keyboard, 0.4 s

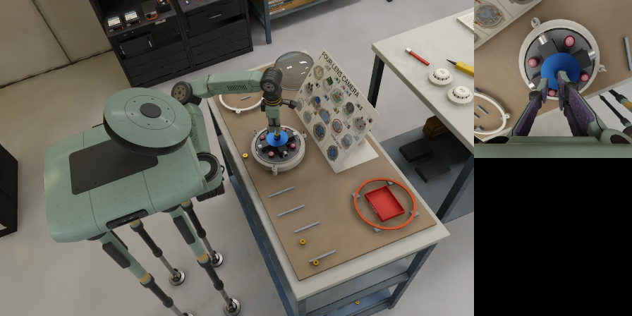R -9 1165 1006, 0 100 0, -16 0 -99, 17. Base. Camera 1312, -11 80 59, 99 14 0

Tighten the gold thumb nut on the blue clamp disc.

> f5 s16 q32 z11
